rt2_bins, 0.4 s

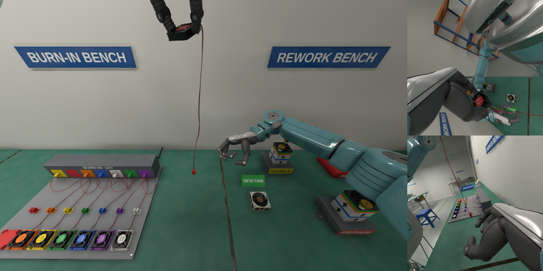R 490 -90 160, -75 34 -57, 41 91 0, 15, tips 17 26 107, 18 67 107, 6 44 74. L 441 29 529, 23 -24 -94, 59 81 -6, 24, tips 14 -16 124, 15 -66 125, 7 -45 63. Base. Head 0 37. Camera 176 0 517, 80 0 -60, 0 -100 0

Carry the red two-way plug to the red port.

0 129 137 124 128 128 128 217 128 128 128 128 128 128 128 128 128 117 130 131 127 127 120 230 128 128 128 128 128 128 128 128 128 128 128 128 128 128
